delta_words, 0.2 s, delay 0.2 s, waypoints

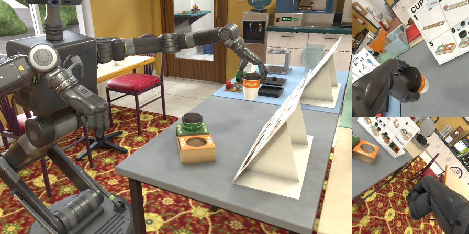R -218 353 724, 0 100 0, 96 0 -27, 0, tips 21 44 81, 18 47 124, 6 43 75, -10 40 66, -22 39 60. L 310 393 1282, 0 100 -1, -94 0 34, 68, tips 15 -7 124, 21 -90 125, 4 -90 125, -12 -85 121, -28 -87 109. Base. Camera 566, -1 40 92, 100 4 0

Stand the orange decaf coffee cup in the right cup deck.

R left 1 tipaway 0t500500500i500500500m500500500r500500500l500500500 L right 1 up 9 away 1 tipaway 0 close 15t501480498i499515500m500506499r500500500l500499500 B500500500
